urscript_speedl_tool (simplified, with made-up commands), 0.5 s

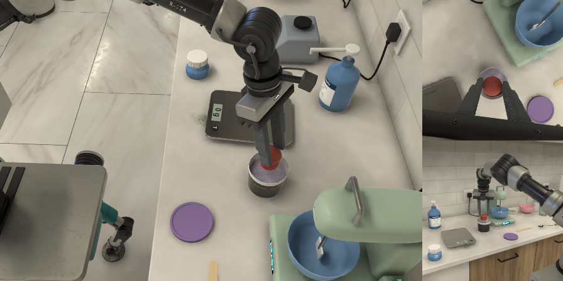R 141 674 502, 21 97 -16, -60 0 -80, 43. Camera 1710, 1 79 62, 100 -2 0

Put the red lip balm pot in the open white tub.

speedl(in_tool([-0.025, 0.005, 0.097, 0.00, 0.00, 0.00]), a=5)
rq_move(190)
